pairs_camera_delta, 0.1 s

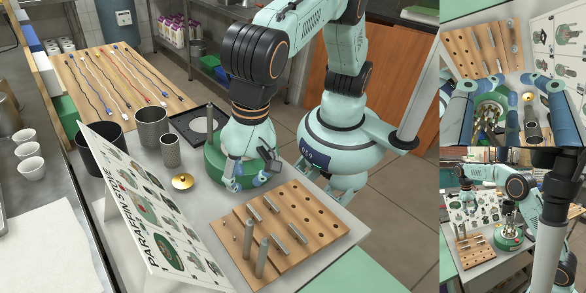R 49 62 553, 0 76 65, -98 -11 14, 30, tips 0 -23 146, 20 11 146, -19 11 146. Base. Camera 627, 0 -77 -64

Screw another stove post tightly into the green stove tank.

position x=+8 y=+43 z=-8 rotation rx=-0.5 ry=-5.4 rz=-4.5 grip=-1 thumb thumb_x=+0 thumb_y=+0 thumb_z=+0 index index_x=+0 index_y=-1 index_z=+0 middle middle_x=+0 middle_y=+0 middle_z=+0 | base forward=+0 left=+0 turn_left=+0.0
